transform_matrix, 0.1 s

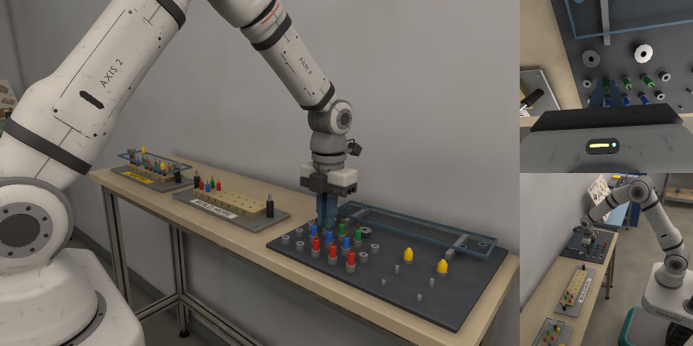R 595 -24 43, 0 0 -100, 15 -99 0, 11. Base. Camera 48 -515 373, 58 76 -29, 80 -61 -1
matrix: 0.989 0.149 0.002 0.595 0.149 -0.989 -0.003 -0.024 0.001 0.004 -1.000 0.043; gripper: 0.011
base: 0.000 0.000 0.000

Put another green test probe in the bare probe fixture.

matrix: 0.989 0.149 0.002 0.595 0.149 -0.989 -0.003 -0.024 0.002 0.004 -1.000 0.050; gripper: 0.000
